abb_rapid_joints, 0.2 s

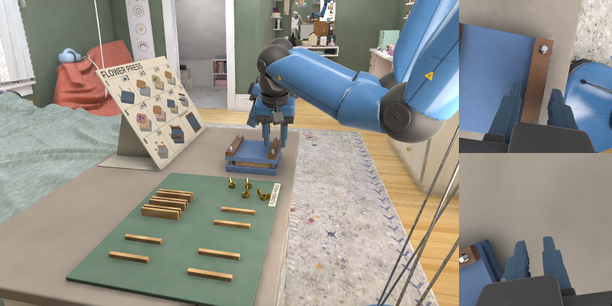R joints 12 7 106 0 -93 0, 538 -313 82, 34 -7 -94, -20 -98 0, 20. L joints -39 21 86 15 -94 -47, 452 -163 75, 1 -34 -94, -100 -1 0, 34. Torso joints 671. Base. Camera 354 680 362, 24 -90 -36, -97 -25 -2
T_ROB_R: MoveAbsJ [12.1,7.5,105.8,0.2,-92.8,-0.3], vmax, fine, tool0;
T_ROB_R: g_MoveTo 19.7;
T_ROB_L: MoveAbsJ [-39.3,20.8,85.8,14.9,-93.5,-47.3], vmax, fine, tool0;
T_ROB_L: g_MoveTo 33.9;
Set_torso [671.3];
Set_base [0.0,0.0,0.0];

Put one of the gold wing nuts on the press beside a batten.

T_ROB_L: MoveAbsJ [-39.3,21.5,88.2,15.0,-96.5,-46.5], vmax, fine, tool0;
Set_base [0.1,-0.1,0.0];
